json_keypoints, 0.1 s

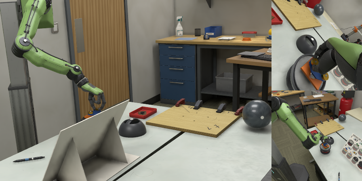R 307 -465 883, 0 -10 -99, 89 -45 5, 17, tips 14 30 124, 23 64 125, 6 61 124, -10 40 63. Base. Camera 133 -2298 1446, 20 95 -25, 97 -22 -5
{"arm": {"points": [306.2, -452.0, 1002.1, 290.1, -456.3, 881.8, 323.3, -472.9, 883.7], "thumb": [14.5, 30.3, 123.5], "index": [23.4, 64.0, 124.5], "middle": [5.9, 61.1, 124.2], "ring": [-9.8, 40.2, 62.7]}, "base": [0.0, 0.0, 0.000]}

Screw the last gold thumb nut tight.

{"arm": {"points": [307.8, -465.9, 1003.5, 301.1, -455.8, 883.6, 314.4, -473.9, 883.4], "thumb": [16.5, 39.3, 121.5], "index": [22.4, 58.0, 123.5], "middle": [6.4, 58.3, 122.9], "ring": [-9.8, 40.2, 61.3]}, "base": [0.0, -0.2, 0.000]}
